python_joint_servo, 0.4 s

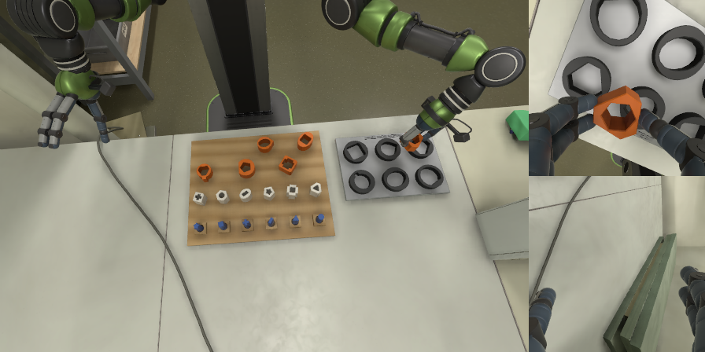R joints 14 -17 139 0 -103 0, 460 -316 255, 82 -21 -53, 51 -13 85, 126, tips 0 -75 146, 12 74 147, -12 74 147. L joints 45 15 83 39 -110 78, 448 495 89, -1 1 -100, 39 -92 -1, 40, tips 0 29 145, 12 -29 147, -12 -28 147. Torso joints 645. Base. Camera 771 99 742, -36 -3 -93, 7 100 -6
right.servo_j([0.250, -0.300, 2.417, 0.003, -1.798, 0.003])
right.gripper.move(0.126)
right.move_thumb(0.000, -0.075, 0.146)
right.move_index(0.012, 0.074, 0.147)
right.move_middle(-0.012, 0.074, 0.147)
left.servo_j([0.780, 0.264, 1.444, 0.676, -1.916, 1.363])
left.gripper.move(0.040)
left.move_thumb(0.000, 0.029, 0.145)
left.move_index(0.012, -0.029, 0.147)
left.move_middle(-0.012, -0.028, 0.147)
torso.move(0.645)
base.move(0.000, 0.000, 0.000)

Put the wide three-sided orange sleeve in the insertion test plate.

left.servo_j([0.857, 0.341, 1.267, 0.651, -1.814, 1.318])
left.gripper.move(0.025)
left.move_thumb(0.000, 0.014, 0.140)
left.move_index(0.012, -0.015, 0.144)
left.move_middle(-0.012, -0.015, 0.144)
base.move(0.000, 0.000, -0.001)
